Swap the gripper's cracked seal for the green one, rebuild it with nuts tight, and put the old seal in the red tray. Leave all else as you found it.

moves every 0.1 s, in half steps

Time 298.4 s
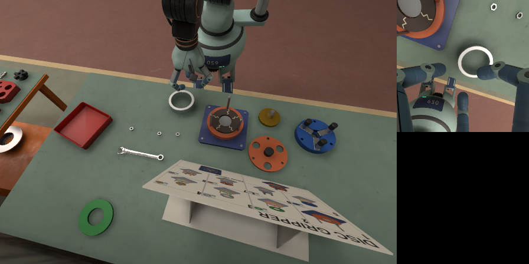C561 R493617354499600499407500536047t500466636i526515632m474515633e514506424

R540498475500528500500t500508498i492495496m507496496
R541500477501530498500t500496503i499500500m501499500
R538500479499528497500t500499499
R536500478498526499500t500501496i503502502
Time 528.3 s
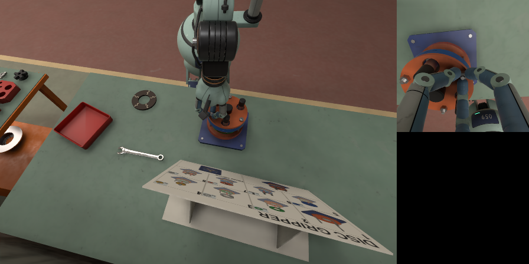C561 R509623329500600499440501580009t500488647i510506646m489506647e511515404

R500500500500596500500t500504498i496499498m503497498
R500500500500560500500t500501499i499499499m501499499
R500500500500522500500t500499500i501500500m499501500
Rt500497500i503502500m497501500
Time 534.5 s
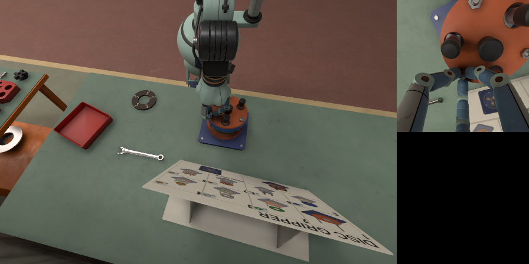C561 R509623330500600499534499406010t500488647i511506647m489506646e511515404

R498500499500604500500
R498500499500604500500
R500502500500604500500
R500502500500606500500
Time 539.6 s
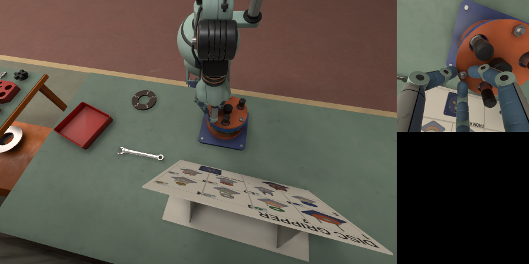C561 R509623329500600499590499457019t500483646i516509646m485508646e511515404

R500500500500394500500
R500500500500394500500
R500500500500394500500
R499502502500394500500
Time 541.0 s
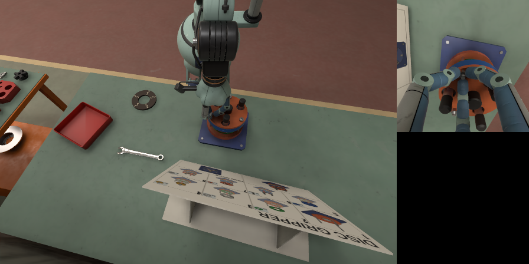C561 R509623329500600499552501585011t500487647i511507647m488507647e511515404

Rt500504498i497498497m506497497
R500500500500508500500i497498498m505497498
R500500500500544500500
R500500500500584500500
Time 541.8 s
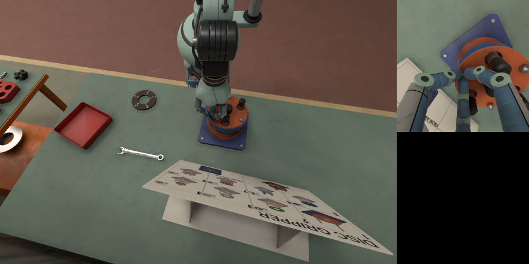C561 R509623329500600499599500510006t500489645i510505645m491506646e511515404

R499502502500604500500i496499498
R499504502500606500500
R500504500502606501500
R500504500502606501500i497500499m503496498
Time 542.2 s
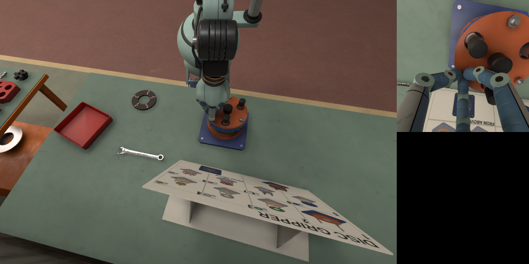C561 R509623329500600499577499436004t500490645i509504645m492505646e511515404

R500504500500606500500
R500504500500606500500
R500504500500604500500
R500504500500606500500
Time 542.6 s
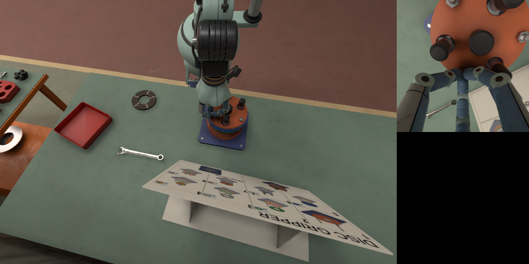C561 R509623329500600499509499400003t500489646i509504645m493504645e511515404

R502504501500606500500
R502504501500606500500
R500504500500606500500
R500504500500606500500
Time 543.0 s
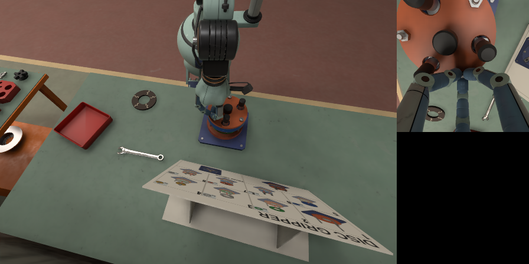C561 R509623330500600499436499424003t500489646i509504645m493504645e511515404

R501504498500606500500t500504498m501498499
R501504498500606500500
R501504498500606500500
R500502500500606500500
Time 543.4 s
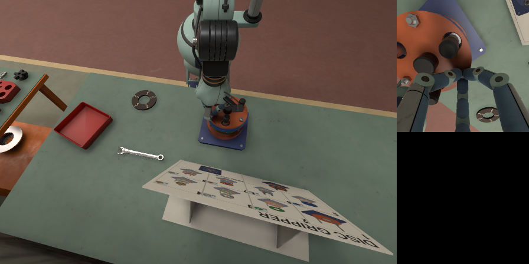C561 R509623330500600499400500493003t500490645i509504645m492504645e511515404

R500502500500606500500
R500504500500606500500
R500504500500604500500
R500504500500606500500
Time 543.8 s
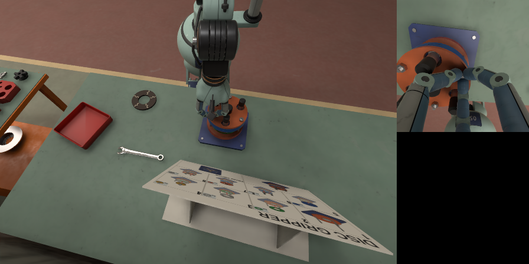C561 R509623330500600499425501566004t500490645i509504645m492505645e511515404

R500504500500606500500
R499504497499598502500t500503499
R499504497499562502500t500501500i499500500m500499500
R500504500500522500500t500499500i501500500m499499500
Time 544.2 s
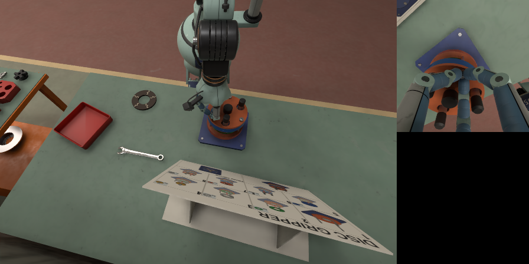C561 R509623329500600499481501598005t500490646i509504645m493507645e511515404

Rt500497500i503501500m497500500
R500504500500500500500t500496500i504502500m496501500
Rt500497500i503502500
Rt500498500i501501500
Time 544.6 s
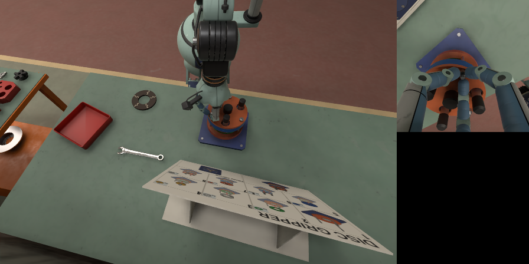C561 R509623330500600499483501599011t500486646i513506645m490507645e511515404

Rm499500500
Rm499500500
Rt500498501i501501501m498501501
Ri502502501m497501501
Rt500498501i502502501
Rm498501501
R500496500t500499500i501501501
R500480500
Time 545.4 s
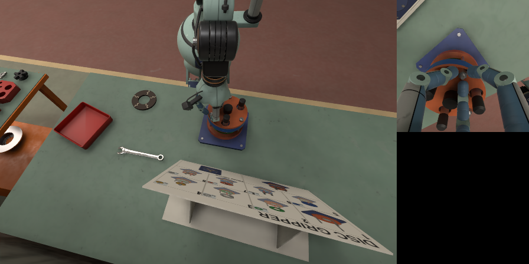C561 R509623330500600499483501598018t500483647i515508646m486509646e511515404

R500462500m499500500
R500446500
R500440500
R499460497
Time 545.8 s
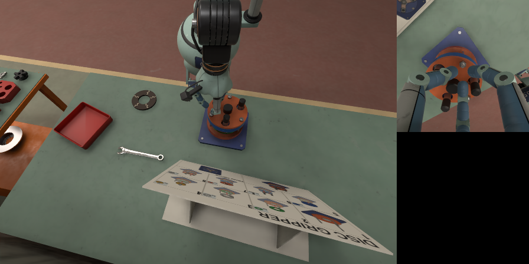C561 R509612329500600499483501598019t500483646i515508647m485509646e511512409

R500488500
hold
hold
Rt500499500i500501500
Rt500490503i508505503m492505503
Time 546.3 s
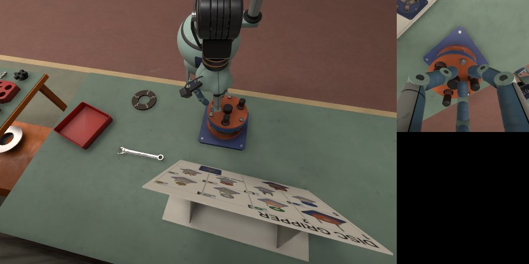C561 R509611330500600499483501598019t500483646i515508647m485509646e511512409

Rt500471506i526515506m474515506
Rt500450503i544525503m456525503
Rt500450498i547527497m453527497
Rt500466495m466519494
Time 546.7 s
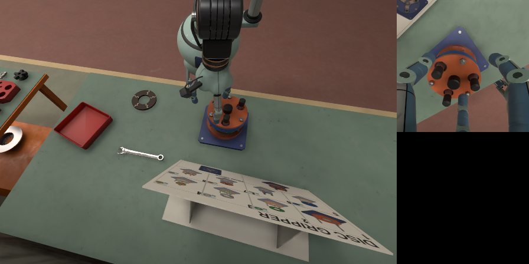C561 R509611330500600499483501598110t500436651i554531652m446531652e511512409

Rt500481495
Ri506504497
hold
Rt500499500
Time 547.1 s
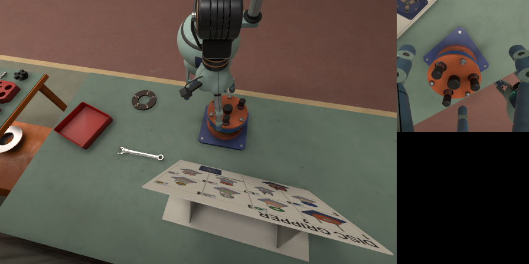C561 R509611330500600499483501598142t500417647i570541647m429540647e511512409

R498500499500498500500t500507501i495497500m505497500
R489500496500492500500t500514500i490494500m511494500
R479500493500488500500t500512500i490494500
R472500489500484500500t500509499i491495499m510495499
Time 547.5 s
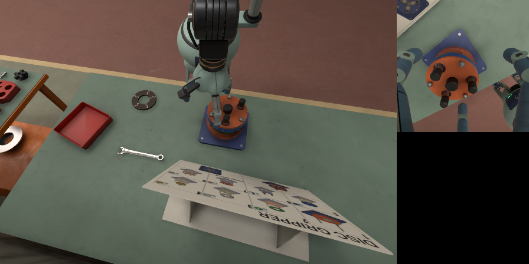C561 R507610329500600499478501597126t500429647i561535647m439535647e510512408

R468500490500480500500t500506500i491495500m510495500
R464500488500476500500t500505500i490494500m510494500
R460500487500474500500t500505500i489494500m511494500
R456500486500472500500t500507500i490494500m510494500
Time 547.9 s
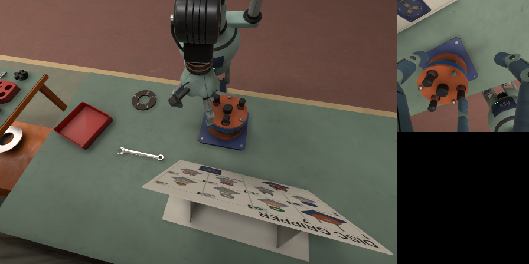C561 R499610326500600499461501592104t500436647i550529647m450529647e508513406

R453500483500468500500t500508500i490494500m510494500
R449500482500466500500t500508500i490494498m510494498
R445500482500464500500t500508500i490494495m510494494
R443502482500464500500t500509499i490494490m510494490
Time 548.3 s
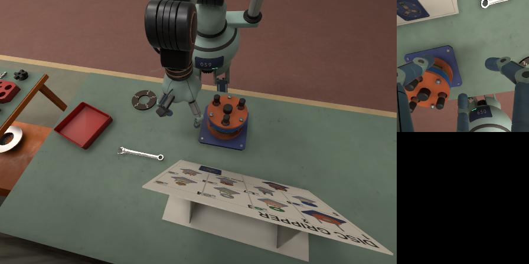C561 R488610323500600500439501579078t500446647i538522645m463521644e504516402

R443500482499464502500t500509500i489493488m511494488
R442500479497462501500t500511495i490494491m510494492
R442500479498462499500t500512491i490495495m510495495
R443502482500462500500t500512488i492496498m508496498
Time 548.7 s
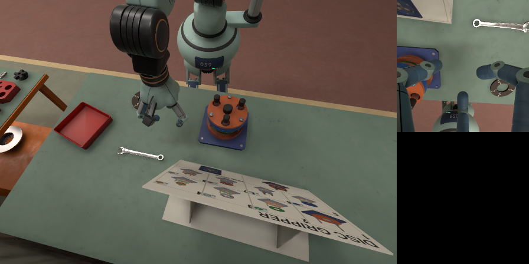C561 R475610318500600499419501559049t500460642i525514633m475514633e499520398

R443502482500462500500t500513490m505497499
R443500482500464500500t500510494i497498500
R443502480499464502500t500507498
R443508480499462502500t500505499
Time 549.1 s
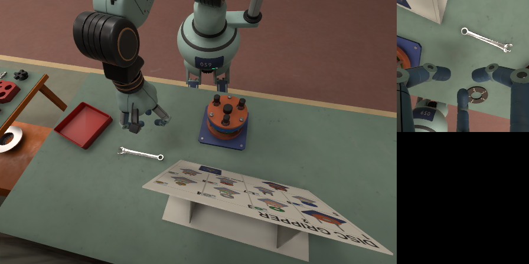C561 R463611314500600500406500534032t500473633i520511633m480511632e493526393

R443514482500462500500t500502501
R445518482498462499500t500501499i493496497m507496497
R449524482498464499500t500502500i500501500m500500501
R460536487499462502500i501501500
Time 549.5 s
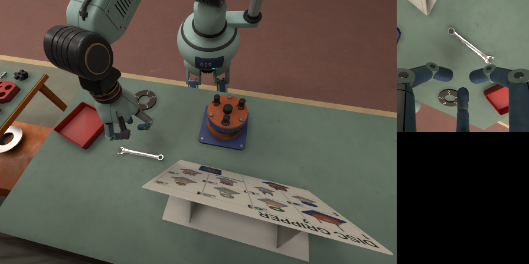C561 R451614311501600499400501506025t500476632i516509631m484509631e486534388

R471550491499462502500
R481556494500462500500
R487556496500466500500
R492554498497472501500
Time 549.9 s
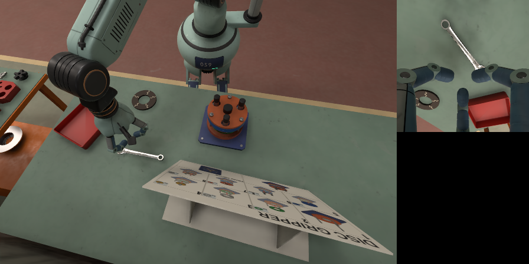C561 R446626309500600500402500478029t500477632i519511632m481511633e482540384

R498550499497482501500
R500548500500490500500
R500546500
R500538500
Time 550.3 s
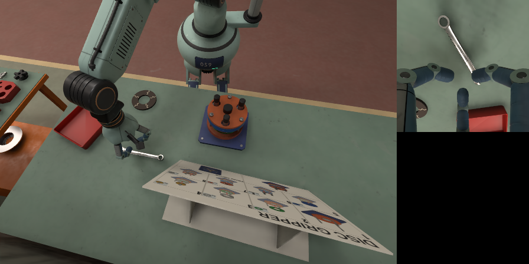C561 R445637309500600500405500469029t500477632i519511632m481511633e481544382

R500534500
R500530500
R500526500
R500516500
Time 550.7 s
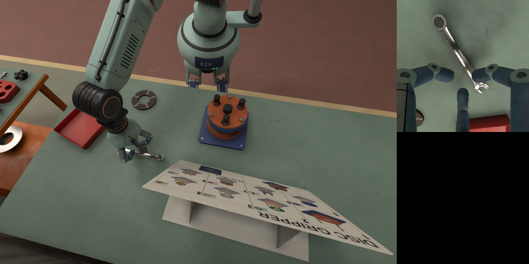C561 R445643309500600499405500469029t500477632i519511632m481511633e481547381

hold
hold
hold
R502518501
